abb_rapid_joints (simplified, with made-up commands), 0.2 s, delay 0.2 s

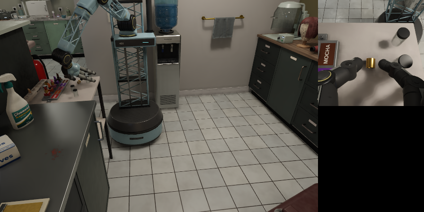R joints 19 57 -19 87 -3 73 -119, 525 -377 904, -63 5 -77, 7 100 0, 29, tips 0 -28 176, 30 122 159, 0 25 178, -30 123 158. Torso joints 562. Base. Camera 2019 52 1486, -86 9 -50, 12 99 -2
MoveAbsJ [18.6,56.5,-19.4,87.3,-2.6,72.8,-119.0], v10, fine, tool0;
g_MoveTo 29.4;
Set_thumb [0.0,-27.7,175.7];
Set_index [30.3,122.1,159.4];
Set_middle [0.0,25.0,178.3];
Set_ring [-30.3,123.4,158.3];
Set_torso [562.1];
Set_base [0.0,0.0,0.0];

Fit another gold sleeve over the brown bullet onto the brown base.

MoveAbsJ [20.4,54.3,-18.1,91.4,-0.2,65.7,-119.4], v100, fine, tool0;
Set_thumb [0.0,-27.8,175.7];
Set_index [30.3,125.9,155.7];
Set_middle [0.0,25.4,178.4];
Set_ring [-30.3,125.2,157.0];
